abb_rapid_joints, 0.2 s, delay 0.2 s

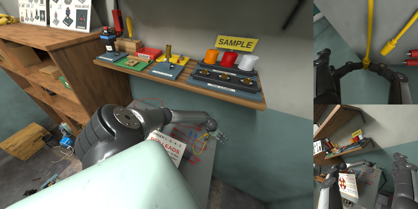R joints -16 51 52 142 -53 29 -165, 408 -223 575, 51 86 -7, 80 -50 -34, 126, tips 0 -75 145, 23 74 147, 0 74 147, -23 74 147. L joints 43 30 -54 56 -32 -32 -4, 725 286 31, 52 -1 -85, -16 98 -11, 8, tips 0 14 128, 23 -87 140, 0 -13 130, -23 -87 142. Torso joints 938. Base. Head 61 43. Camera 95 71 810, 35 64 -68, 88 -48 0
T_ROB_R: MoveAbsJ [-15.7,50.9,51.8,142.2,-53.5,29.4,-165.1], vmax, fine, tool0;
T_ROB_R: g_MoveTo 126.1;
T_ROB_R: Set_thumb [0.0,-75.3,145.1];
T_ROB_R: Set_index [23.0,73.6,146.7];
T_ROB_R: Set_middle [0.0,73.6,146.7];
T_ROB_R: Set_ring [-23.0,73.6,146.7];
T_ROB_L: MoveAbsJ [42.8,30.2,-54.2,55.9,-32.2,-32.0,-4.2], vmax, fine, tool0;
T_ROB_L: g_MoveTo 8.4;
T_ROB_L: Set_thumb [0.0,13.6,128.0];
T_ROB_L: Set_index [23.0,-87.0,140.5];
T_ROB_L: Set_middle [0.0,-12.5,130.0];
T_ROB_L: Set_ring [-23.0,-86.5,141.6];
Set_torso [938.0];
Set_base [0.0,0.0,0.0];
Set_head [61.1,43.1];

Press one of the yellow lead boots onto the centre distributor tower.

T_ROB_R: MoveAbsJ [-15.7,50.8,51.9,142.3,-53.5,29.4,-165.0], vmax, fine, tool0;
T_ROB_L: MoveAbsJ [37.3,36.3,-45.1,67.9,-38.3,-28.6,6.7], vmax, fine, tool0;
T_ROB_L: g_MoveTo 0.0;
T_ROB_L: Set_thumb [0.0,5.6,124.0];
T_ROB_L: Set_index [23.0,-78.2,144.5];
T_ROB_L: Set_middle [0.0,-0.7,124.1];
T_ROB_L: Set_ring [-23.0,-88.6,139.3];
Set_base [0.0,0.1,0.0];
Set_head [61.0,43.1];
